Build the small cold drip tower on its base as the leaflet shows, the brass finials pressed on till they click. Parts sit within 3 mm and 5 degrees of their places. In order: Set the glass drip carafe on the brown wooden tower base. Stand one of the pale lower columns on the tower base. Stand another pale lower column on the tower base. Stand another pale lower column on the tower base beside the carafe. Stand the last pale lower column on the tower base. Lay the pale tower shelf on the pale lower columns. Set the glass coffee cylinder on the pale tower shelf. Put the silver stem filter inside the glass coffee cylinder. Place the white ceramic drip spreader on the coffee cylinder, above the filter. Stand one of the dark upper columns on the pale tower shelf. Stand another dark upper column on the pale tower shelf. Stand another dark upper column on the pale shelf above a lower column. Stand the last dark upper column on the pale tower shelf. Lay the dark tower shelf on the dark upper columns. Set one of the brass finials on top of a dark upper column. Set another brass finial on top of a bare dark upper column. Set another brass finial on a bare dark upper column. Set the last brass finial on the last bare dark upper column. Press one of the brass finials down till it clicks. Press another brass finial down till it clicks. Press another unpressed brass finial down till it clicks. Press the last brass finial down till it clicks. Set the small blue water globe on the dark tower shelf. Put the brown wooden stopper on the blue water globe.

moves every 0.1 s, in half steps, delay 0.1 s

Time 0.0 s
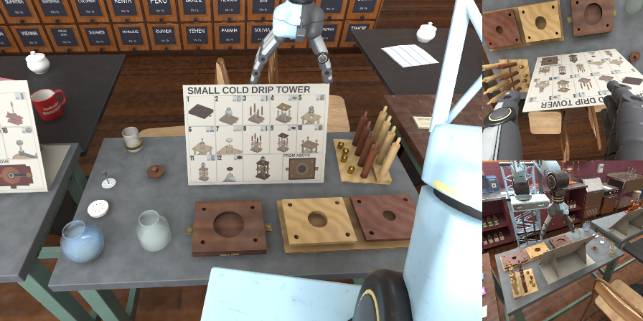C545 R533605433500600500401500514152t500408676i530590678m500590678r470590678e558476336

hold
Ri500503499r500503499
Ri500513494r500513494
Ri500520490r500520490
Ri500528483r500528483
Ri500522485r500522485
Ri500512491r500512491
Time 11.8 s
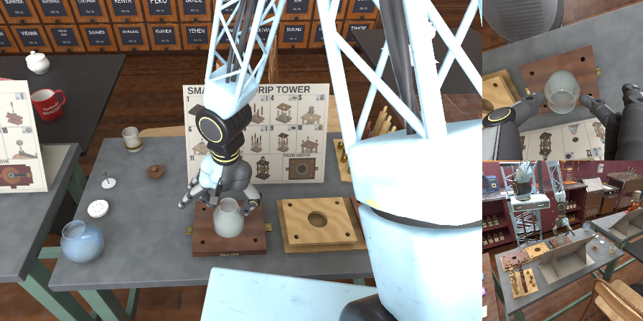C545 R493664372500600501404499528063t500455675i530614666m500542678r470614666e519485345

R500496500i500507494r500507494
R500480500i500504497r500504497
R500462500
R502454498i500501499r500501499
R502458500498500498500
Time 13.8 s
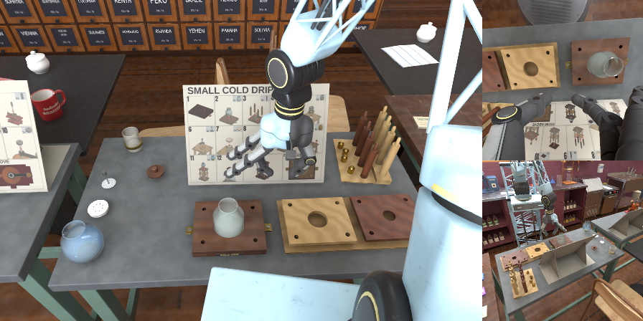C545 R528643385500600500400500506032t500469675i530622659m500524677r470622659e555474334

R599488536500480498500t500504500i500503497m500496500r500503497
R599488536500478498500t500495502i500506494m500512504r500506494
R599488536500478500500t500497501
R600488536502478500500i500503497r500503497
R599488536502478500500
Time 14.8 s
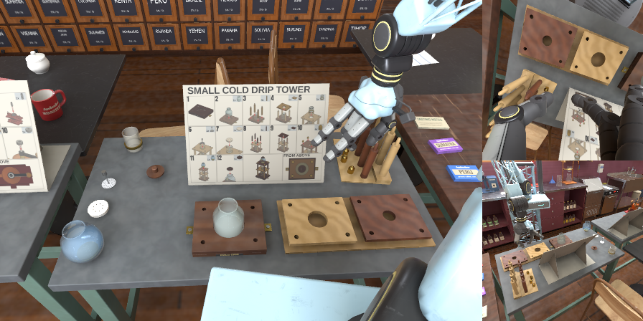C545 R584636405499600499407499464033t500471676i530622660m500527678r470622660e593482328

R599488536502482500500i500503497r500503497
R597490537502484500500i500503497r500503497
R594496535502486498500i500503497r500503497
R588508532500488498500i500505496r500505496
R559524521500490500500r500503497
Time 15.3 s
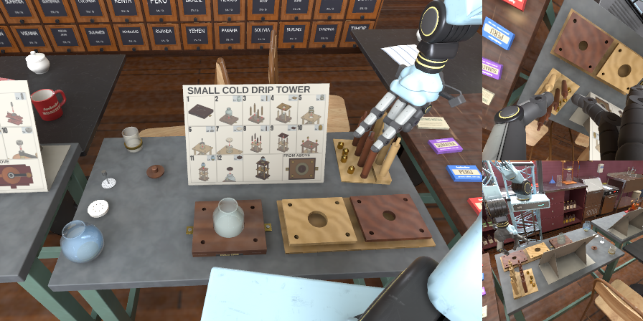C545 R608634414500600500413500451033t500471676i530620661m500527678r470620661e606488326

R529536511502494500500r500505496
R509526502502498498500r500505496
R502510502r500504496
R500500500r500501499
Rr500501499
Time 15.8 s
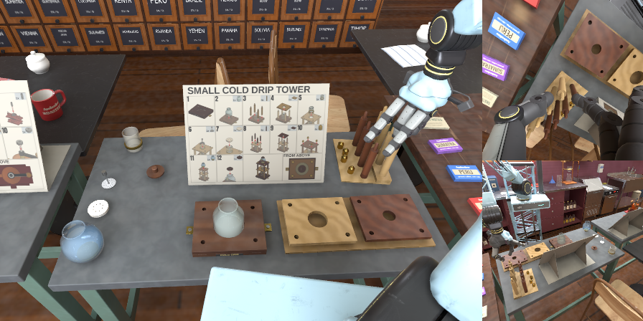C545 R614640416500600500415500448033t500471676i530623658m500527678r470624658e611494329

hold
hold
R492508510
R486516521
R487528519
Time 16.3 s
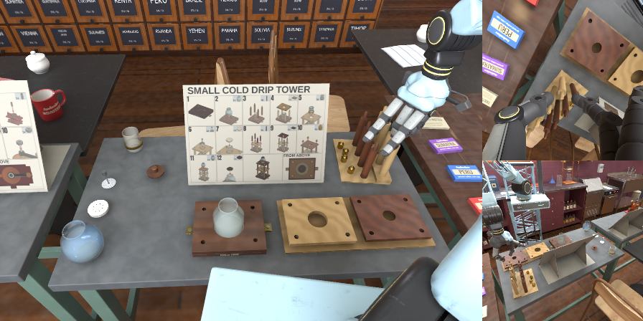C545 R613641417500600500414500448033t500471676i530623658m500527678r470623658e611494330

R496538509
R498544502
R498544502
R500540498
R500534498
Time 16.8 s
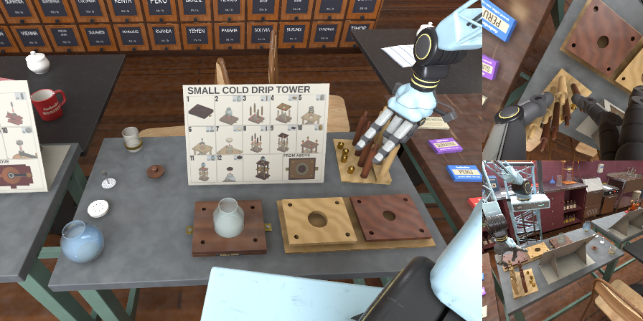C545 R612652419500600499414500448033t500471676i530623658m500527678r470623658e612501337

R500520500
hold
hold
hold
Rt500502500i500501498m500498500r500502498
Rt500505500m500495500
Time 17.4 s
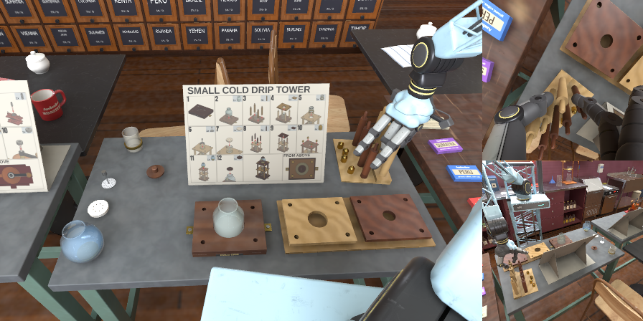C545 R612655419500600500415500448033t500471676i530623658m500527678r470623658e613503339

Rt500505500m500495500
Rt500505500m500495500r500502498
Rt500505500m500495500
Rt500505500m500495500
Rt500505500m500494500
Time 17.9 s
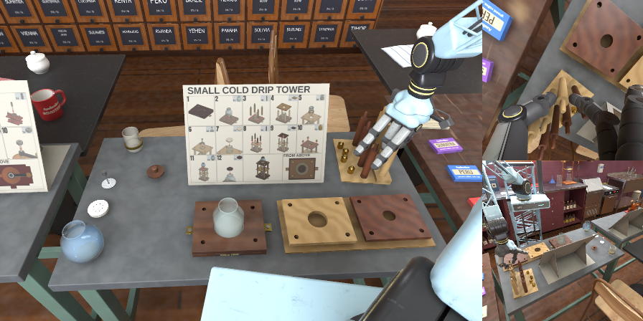C545 R612655419500600500415500448021t500477676i530619662m500521678r470622659e613503339

Rt500508497i500504497m500487495r500501499
Rt500516493i500501500m500474488r500498502
Rt500523489i500496503m500465481r500494505
R500496500i500491507r500492506
R500478500t500523490i500492506m500464482r500492506
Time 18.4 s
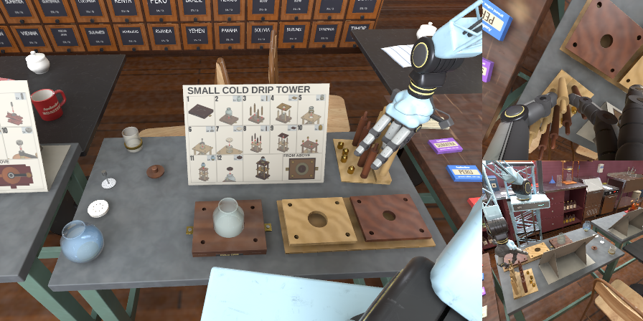C545 R612655419500600500415500448015t500480675i530617664m500518678r470617663e613503339

R495456497i500495503r500494504
R481436483i500498501r500498501
R463428468
R442440452
R423458439
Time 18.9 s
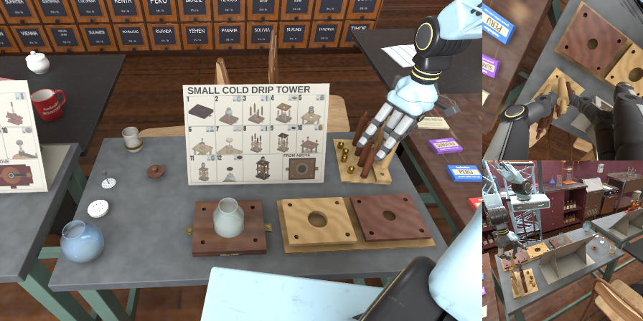C545 R607641415500600500414500448015t500480675i530604673m500518678r470604673e609494332

R414474435i500504497m500464481r500504497
R412482431
R410488432498500502500
R410488434
R409488438
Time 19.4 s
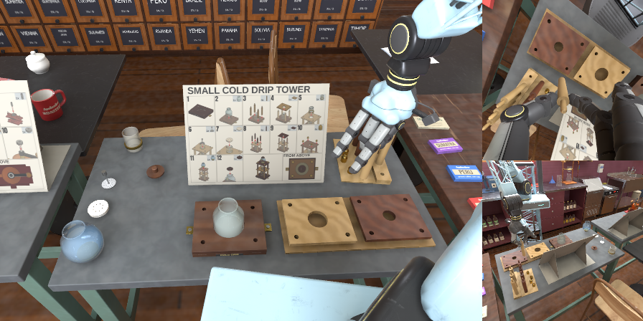C545 R583635397500600500414500448015t500480675i530602674m500518678r470602674e595479323

R407488440
R404488443
R402488445
R400488448498498502500
R401488452
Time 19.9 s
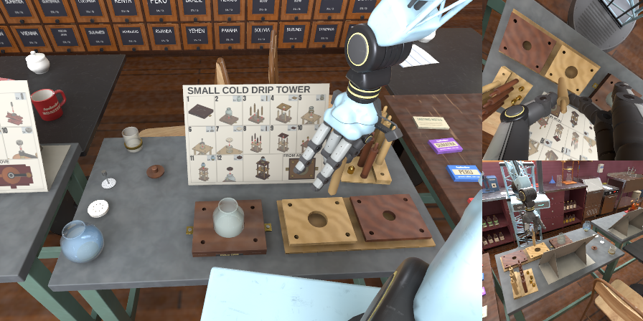C545 R557632381500600500415500448015t500480675i530602674m500518678r470602674e579470316

R398488456
R396488459498500502500
R395486463
R396486465
R392488470498500502500
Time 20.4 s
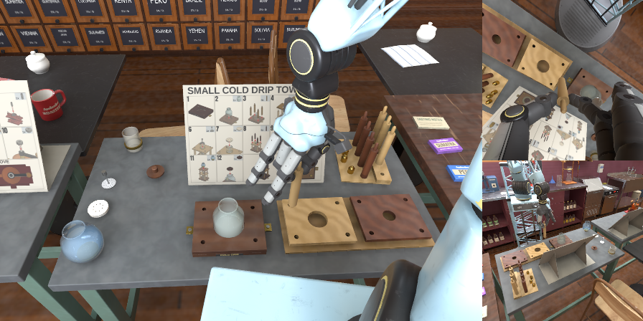C545 R526628369499600500415499448015t500480675i530602674m500518678r470602674e562464312

R391488472
R391488474
R392490476498500502500
R390496478
R393504482e467516539
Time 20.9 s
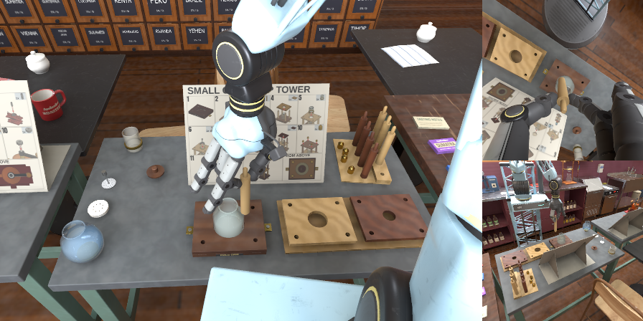C545 R500626363499600499415498448015t500480675i530602674m500518678r470602674e552464314

R397522483e476530566
R408542487e480544589
R439570491e469552593
R469590496e452550580
R489584498e445538555
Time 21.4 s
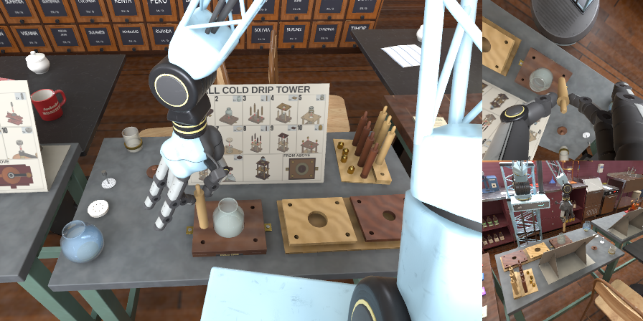C545 R477637359499600498414498448015t500480675i530601674m500518678r470602674e543473332

R498564498e455526533
R502534500e476512515
R504510499500500502500e493502503
hold
hold
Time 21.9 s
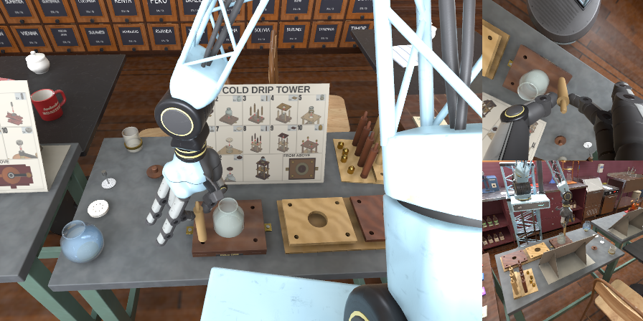C545 R477649359498600498415497448015t500480675i530601674m500518678r470602674e533479341

hold
R498504502
R498508502
R498510500
R500508500
R502508500
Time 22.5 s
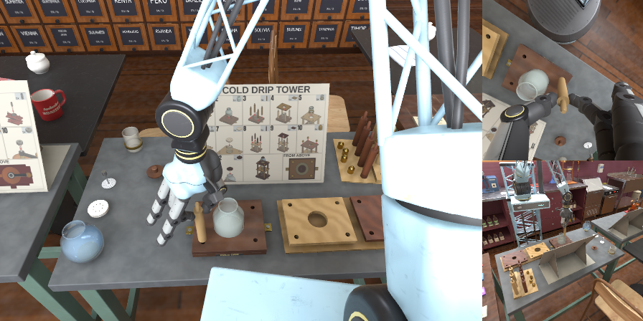C545 R476650359498600498415497448015t500480675i530601674m500518678r470602674e532480342

R502510500
R500510498
R500510498
R500510500
R500508502
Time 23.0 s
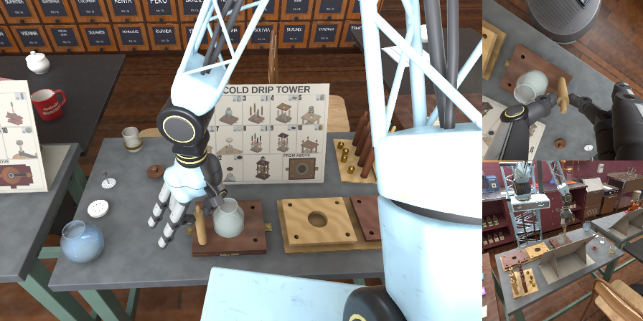C545 R476653359498600498415497448015t500480675i530601674m500518678r470602674e530482344

hold
hold
Rt500517493i500505497m500472487r500505497
R500502500t500506498i500502499m500490497r500502499
Rt500499500i500501500m500500501r500501500
Ri500499500m500501500r500499500
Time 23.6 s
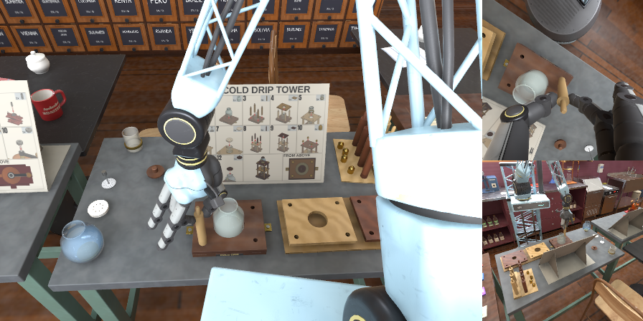C545 R476654359498600498415497448016t500480675i530603674m500519678r470603674e530482345

Rt500499500
Rt500499500m500500499
Rt500497500i500505497m500502499r500505497
Rt500492500i500511493m500507499r500511493
Rt500492500i500515490m500507500r500515490
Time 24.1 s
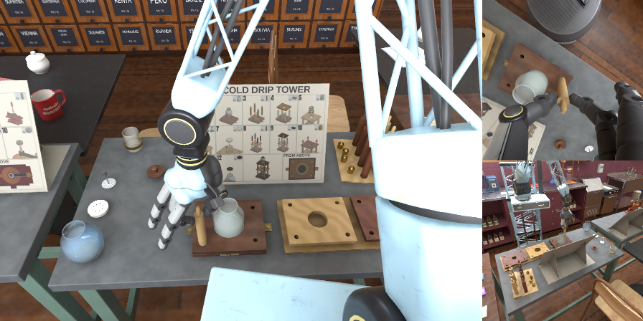C545 R476654359498600498415497448021t500477676i530602674m500521678r470602673e529482345

Rt500495500i500515490m500505500r500515490
R502496498i500512490m500501500r500512490
R502480498i500508493r500508493
R500460500
R500446502
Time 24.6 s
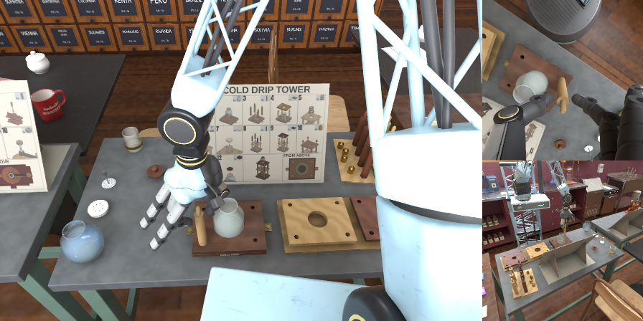C545 R476653359498600498415497448033t500471676i530619662m500527678r470619662e530481343

R502444502r500505496
R509442504i500505496
R520444508r500505496
R547458524i500505496r500502498
R575474539
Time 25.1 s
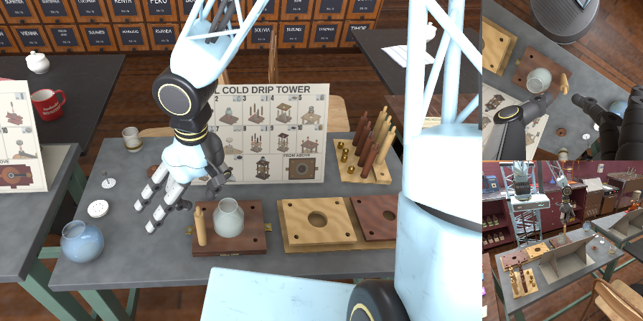C545 R478637360498600498415497448033t500471676i530623659m500527678r470624658e541473333

R591488550r500501499
R595494551r500503497
R597500551r500503497
R597500551i500502498
R595500551502500498500r500503497
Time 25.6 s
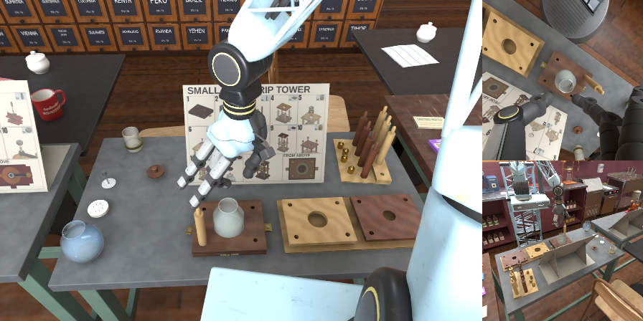C545 R501634372497600498415496448033t500471676i530623658m500527678r470623659e558472330

R595500551
R595500551
R597498551e558514497
R597498551i500503497
R595498551502498498500
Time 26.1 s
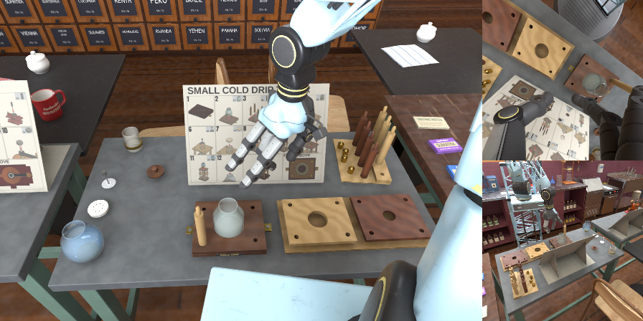C545 R528633386498600498415497448033t500471676i530623659m500527678r470622659e573474328

R595500551
R595500551
R595500551
R595498551
R595498549
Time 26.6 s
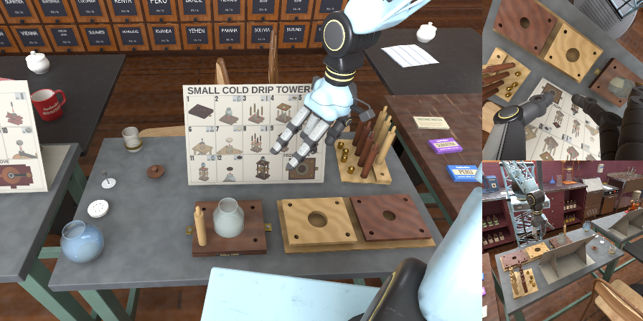C545 R554633400498600499415498447033t500471676i530622659m500527678r470622659e588480328

R595498551502500498500
R595500551
R595500551
R595500551
R595498551e546536507
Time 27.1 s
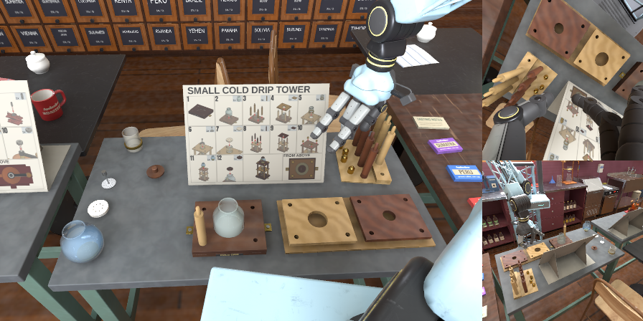C545 R580633413499600499415498447033t500471676i530622659m500527678r470622659e601487330

R595498551502500498500e546538507
R593502551
R591510550
R582520544
R557532530
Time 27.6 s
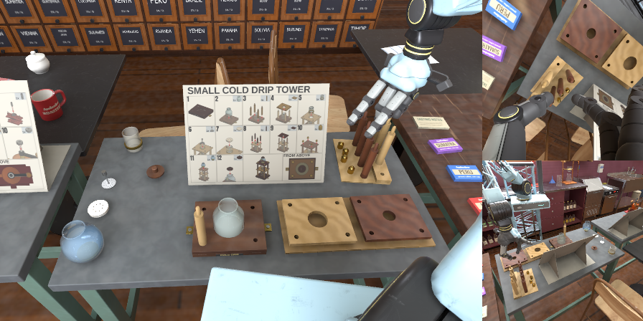C545 R605634427499600499416499446033t500471676i530622659m500527678r470622659e613498333

R527538515
R507526507
hold
hold
hold
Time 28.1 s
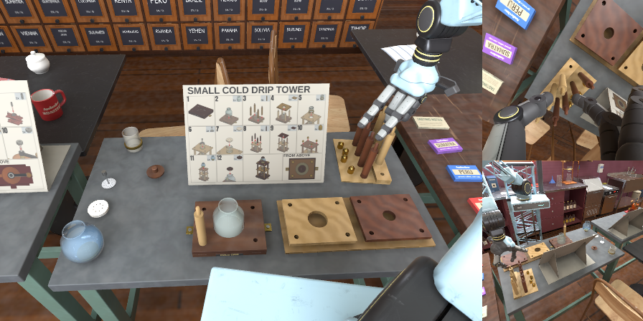C545 R614640431499600499415499447033t500471676i530622659m500527678r470622659e617505337

R498518500502500500500
R496538503
R498550502
R500550502
R500546500
